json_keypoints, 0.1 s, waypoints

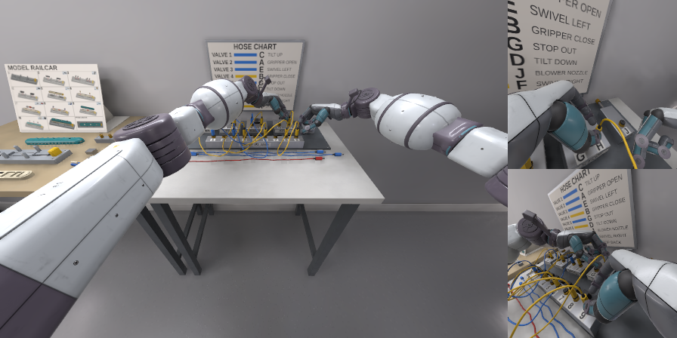R 937 -209 930, -25 71 -66, 92 38 5, 6, tips 24 40 152, 25 75 154, 9 56 78. L 1048 -155 937, -17 -68 -71, -97 25 -1, 3, tips 25 -42 152, 25 -75 154, 9 -56 78. Base. Head 0 40. Camera 255 -1 1272, 77 0 -64, 0 -100 0
{"right": {"points": [967.0, -294.2, 1009.3, 925.0, -214.0, 929.6, 948.6, -204.3, 931.0], "thumb": [24.2, 39.7, 152.4], "index": [24.9, 75.1, 153.9], "middle": [8.8, 56.3, 78.3]}, "left": {"points": [1069.3, -73.4, 1021.8, 1037.3, -152.3, 936.4, 1059.6, -158.1, 936.6], "thumb": [24.6, -42.3, 152.0], "index": [24.9, -75.2, 154.3], "middle": [9.1, -56.2, 78.4]}, "base": [0.0, 0.0, 0.000], "head": [-0.001, 0.698]}

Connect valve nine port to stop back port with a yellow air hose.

{"right": {"points": [972.9, -312.1, 1039.8, 930.8, -231.9, 960.0, 954.6, -222.2, 961.3], "thumb": [25.1, 40.0, 152.2], "index": [23.9, 76.5, 154.4], "middle": [8.8, 54.8, 83.8]}, "left": {"points": [1065.8, -55.6, 1058.7, 1032.4, -134.7, 973.9, 1056.2, -141.0, 974.0], "thumb": [23.1, -40.2, 152.5], "index": [23.9, -76.7, 154.3], "middle": [9.1, -55.2, 82.9]}, "base": [0.1, 0.1, 0.000], "head": [-0.007, 0.698]}
